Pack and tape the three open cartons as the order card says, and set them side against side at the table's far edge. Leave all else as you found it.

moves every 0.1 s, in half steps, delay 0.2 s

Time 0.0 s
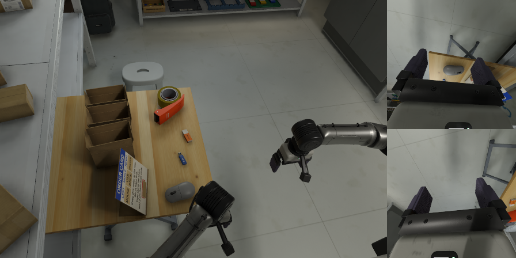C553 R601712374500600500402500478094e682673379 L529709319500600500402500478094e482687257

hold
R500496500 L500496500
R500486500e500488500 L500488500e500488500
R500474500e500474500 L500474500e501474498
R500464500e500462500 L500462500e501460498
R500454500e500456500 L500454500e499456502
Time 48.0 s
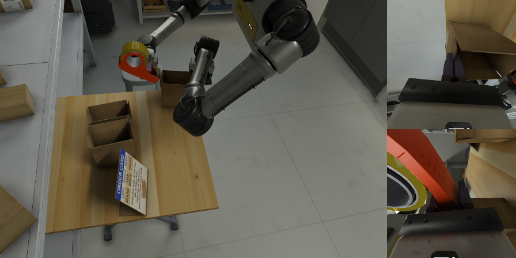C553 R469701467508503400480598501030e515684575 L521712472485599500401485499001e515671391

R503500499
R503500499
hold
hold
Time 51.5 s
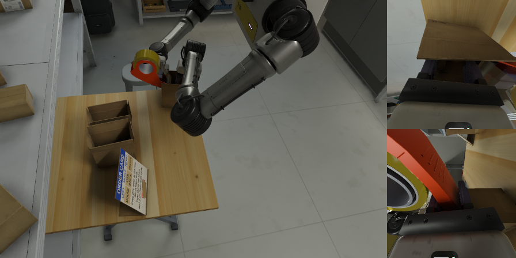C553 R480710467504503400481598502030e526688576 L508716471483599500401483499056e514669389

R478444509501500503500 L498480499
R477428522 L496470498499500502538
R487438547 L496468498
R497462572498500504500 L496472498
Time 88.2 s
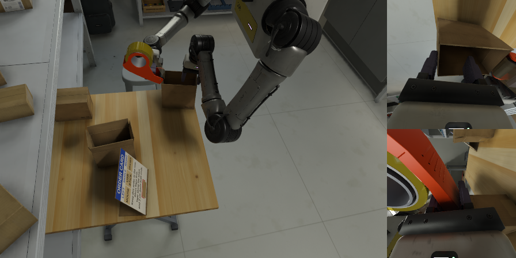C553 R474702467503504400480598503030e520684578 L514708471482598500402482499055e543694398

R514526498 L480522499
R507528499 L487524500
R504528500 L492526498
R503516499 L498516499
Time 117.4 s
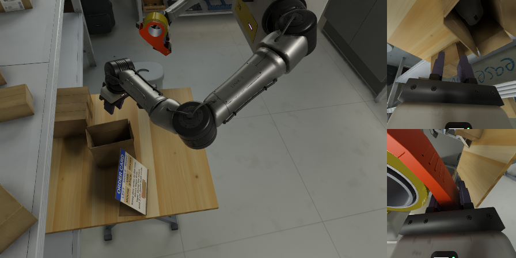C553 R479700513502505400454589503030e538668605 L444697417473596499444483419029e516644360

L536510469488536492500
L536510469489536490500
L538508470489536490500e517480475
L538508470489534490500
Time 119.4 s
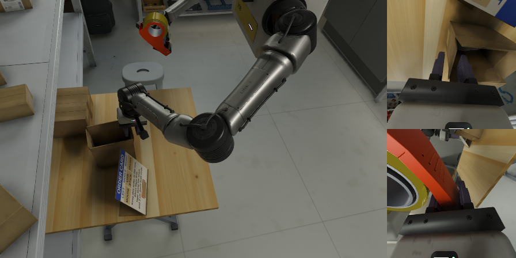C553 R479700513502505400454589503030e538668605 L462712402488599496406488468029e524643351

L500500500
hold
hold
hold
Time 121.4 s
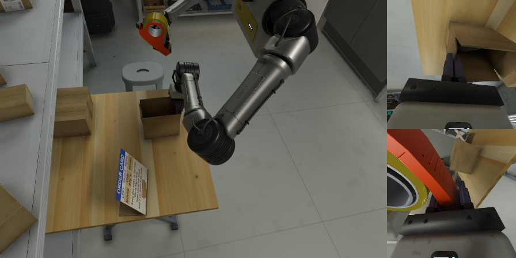C553 R479700513502505400454589503030e538668605 L504712434487599497403487479001e527654356

R453478447499500488500 L539500587500514500500
R452478440500500487500 L536500588500514500500
R461486435500500487500 L537500591500514500500
R470498431500500487500 L538500593501514498500
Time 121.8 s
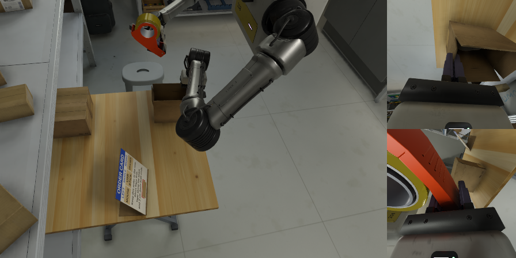C553 R471697505503504400460592503030e532671601 L515712455487599498401487490001e518662372

R481508427500500487500 L529500571501512498500
R489514425500500487500 L512500533
R497516422500500487500
R504516421499500488500 L500500496
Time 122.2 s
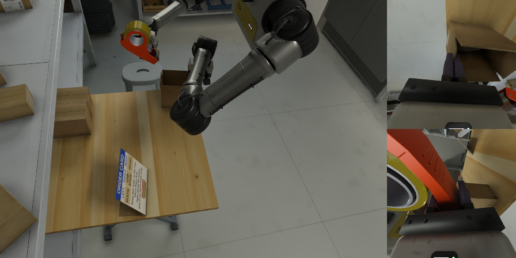C553 R466696492504504400468595503030e522676592 L521712471488599499401488499001e513669390

R511516425500502491500
R517516428500502491500
R515510445
R507504472
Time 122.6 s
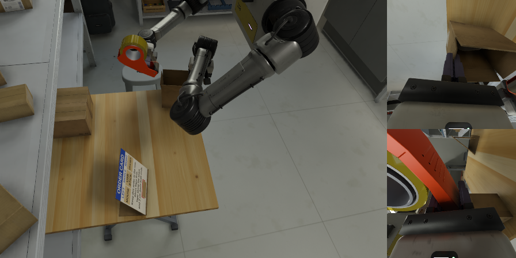C553 R467701473504504400478598503030e518681581 L521712472488599500401488499001e513669391

R500500496500500500500
hold
hold
hold
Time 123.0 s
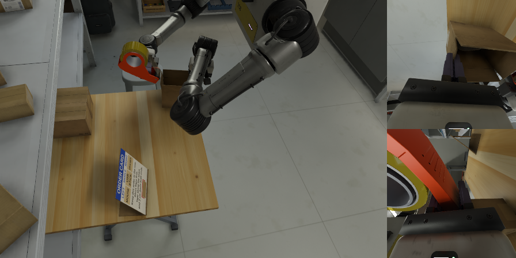C553 R468702467504504400480598503030e516684576 L521712472488599500401488499001e513669391

L498500499499500502540
L498500499499500502540
L500500500500500500540
L500500500500500500540
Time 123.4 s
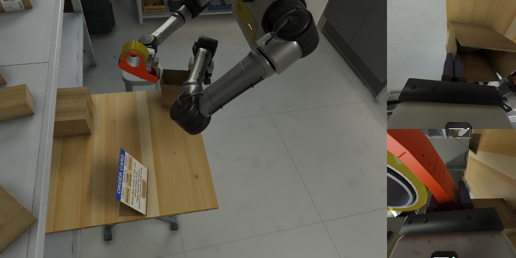C553 R468702467504504400480598503030e516684576 L521712472488599500401488499001e513669391

L500500500500500500540
L500500500500500500540
hold
hold
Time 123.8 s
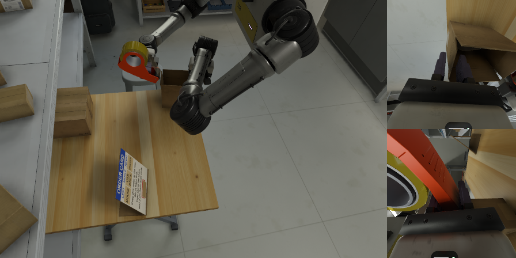C553 R468702467504504400480598503030e516684576 L521712472488599500401488499029e513669391

hold
hold
R503500499 L496498500
R513502500 L480486499500500504500
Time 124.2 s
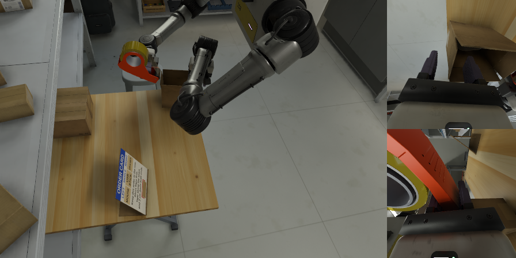C553 R468702467504504400480598503030e516684576 L521712472488599500401488499055e513669391

R524502501 L466476496499500511500
R529500501499502502500 L466482496500500509500
R529500501 L471496496
R529506501 L472508497
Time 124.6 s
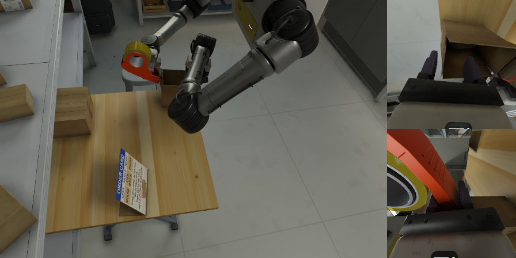C553 R472702467503504400480598503030e518684577 L517709471483599499401483499055e512667391

R529514501 L474516498
R522520500 L478520500
R516526499 L482522500
R507530499 L489524499
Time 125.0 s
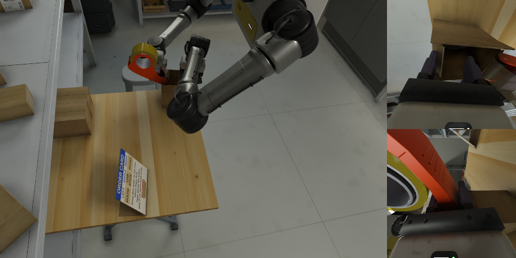C553 R478704468503503400480598503030e522685579 L511711471483598500402483499055e511665390

R503528499 L494524499
R503516499 L497516501
hold
R500500500
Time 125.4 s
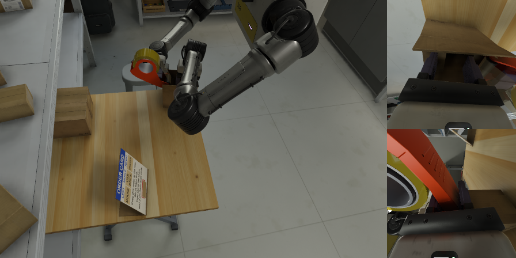C553 R479710468503503400480598503030e525687577 L509716471483598500402483499055e512666389

L500500500
hold
R496486503500504500500 L505496498500504500500
R495470506500506500500 L511492496500506500500
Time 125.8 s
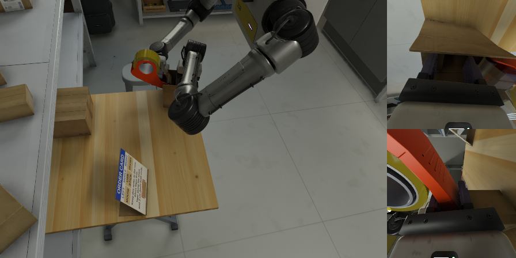C553 R480710468503503400480598503030e526688577 L509716471483598500402483499055e512667389

R486444513499504502500 L508480497500506500500
R481428524 L501470498500502500538
R484438548500500504500 L495468497e487480498
R497462572 L493472496
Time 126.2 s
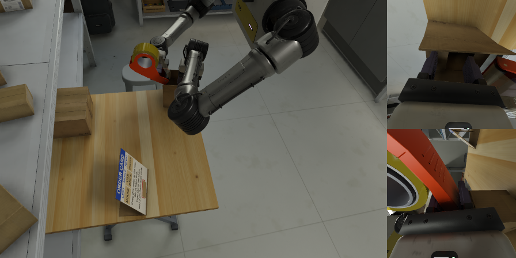C553 R478702469500503400480598503030e524685580 L510713470483598500402483503055e511666389

R508482585499500502500 L488484496500500496500
R515500586499500502500 L482494495499500488500
R517522569501500503500 L475498492499500488500
R517538547501500503500 L471498492499500488500
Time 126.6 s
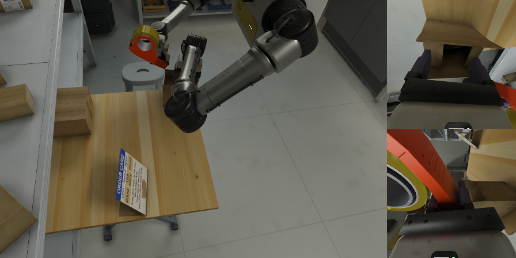C553 R478695485500504400478597504030e527677592 L508708469485599500401485503083e509662388

R512530520499500502500 L472498493499500488500
L477500493501500489500
L487512495501500494500
R496500498 L492526498
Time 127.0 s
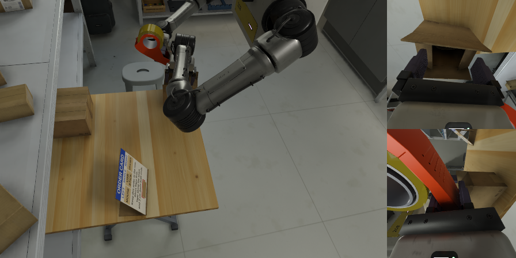C553 R481700494499504400477597504030e534675597 L503708468493600500400493503093e508660386

R497500487 L500536500
R499502475 L502538501
R500502464 L501532498
R499502462 L499522497
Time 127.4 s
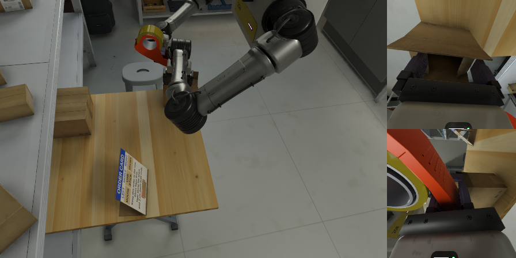C553 R480701492499504400476597504030e534676596 L501714468496600500400496503093e509661386

R498504465 L500512500
R498510470 L500506500
R500514473
R501520476 L500496500
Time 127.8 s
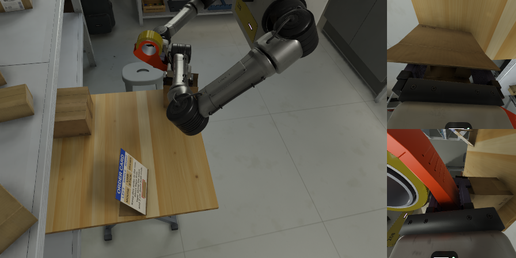C553 R480702484500504400476597504030e531679592 L501718467496600500400496503093e511663386

R499524484 L500474500
R499524493 L499450497500500500460
R499520497 L500436496500500500460
R501516498 L502434496503500499460
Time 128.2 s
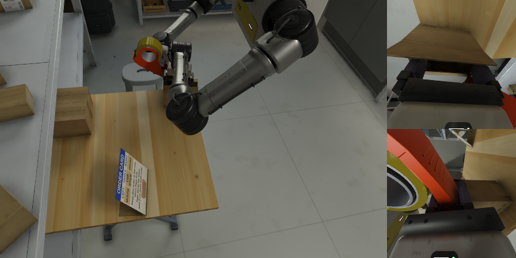C553 R480706480500503400477597503030e531683587 L501714467496600500400496502093e510663386

R500508500 L504456493514500498500
L503480490528500498500
R500502500 L504490488537502498460
L504490488539502498460
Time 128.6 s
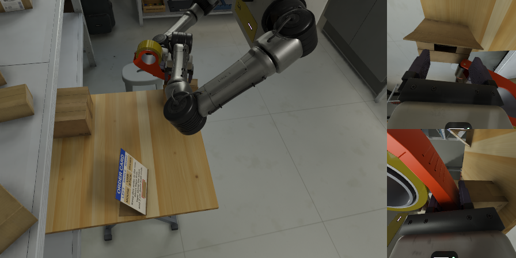C553 R480709480500503400477597503030e531684585 L502703466496600508400496502079e509658382

L504490488538500497460
L504492488537500498460
L502494487537502498460
L503496486538502497461
